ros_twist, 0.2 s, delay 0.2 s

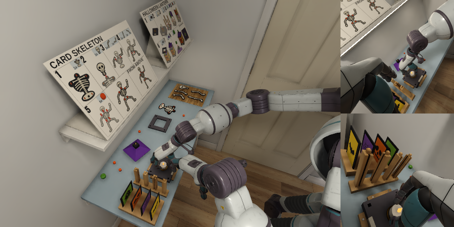R 590 428 53, 0 0 -100, 44 90 0, 29, tips 21 31 153, 30 80 155, 6 81 154. L 361 481 295, 0 0 -100, -100 0 0, 119, tips 21 14 152, 30 -130 154, 6 -130 154. Base. Camera 161 769 958, 55 -48 -69, -63 -77 3

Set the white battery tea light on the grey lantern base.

right_twist: {linear: {x: 0.001, y: 0.001, z: -0.022}, angular: {x: 0.00, y: 0.00, z: 0.00}}
right_gripper: {position: 0.014}
right_thumb: {thumb_x: 0.000, thumb_y: 0.000, thumb_z: 0.000}
right_index: {index_x: 0.000, index_y: 0.000, index_z: 0.000}
right_middle: {middle_x: 0.000, middle_y: 0.000, middle_z: 0.000}
left_twist: {linear: {x: 0.000, y: 0.000, z: 0.000}, angular: {x: 0.00, y: 0.00, z: 0.00}}
left_gripper: {position: 0.119}
left_thumb: {thumb_x: 0.000, thumb_y: 0.000, thumb_z: 0.000}
left_index: {index_x: 0.000, index_y: 0.000, index_z: 0.000}
left_middle: {middle_x: 0.000, middle_y: 0.000, middle_z: 0.000}
cmd_vel: {linear: {x: 0.000, y: 0.000}, angular: {z: 0.00}}
